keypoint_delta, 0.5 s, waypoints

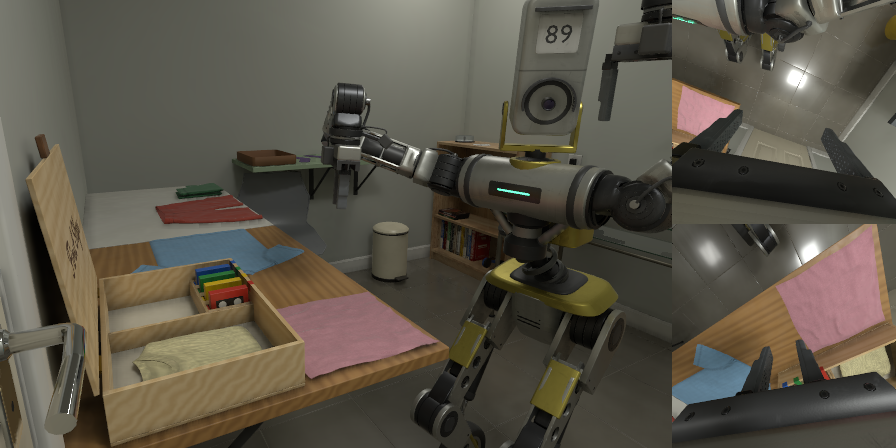R 9 204 912, -8 100 -1, 18 0 -98, 33. L 446 15 640, 0 100 0, 62 0 -79, 110. Base. Camera 423, 0 27 96, 100 -1 0

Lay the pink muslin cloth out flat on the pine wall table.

R500500499500500501500500501 L500500500500500500500500500 B507500394
